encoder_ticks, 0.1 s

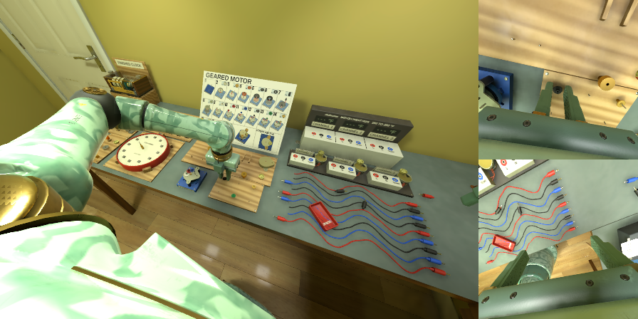R joints 97 57 -76 90 136 -129 80, 519 -356 232, 0 0 -100, 0 -100 0, 110. L joints 89 55 -106 109 101 -82 91, 442 271 21, 0 0 -100, 17 -98 0, 20. Torso joints 305. Base. Camera 148 39 530, 58 33 -74, 49 -87 0
3149,2693,1186,3078,3590,580,2959,110,3063,2671,843,3284,3192,1111,3078,20,305,0,0,2048

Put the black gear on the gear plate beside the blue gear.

3149,2693,1186,3078,3590,580,2959,110,3064,2673,843,3284,3193,1110,3077,15,305,0,0,2048
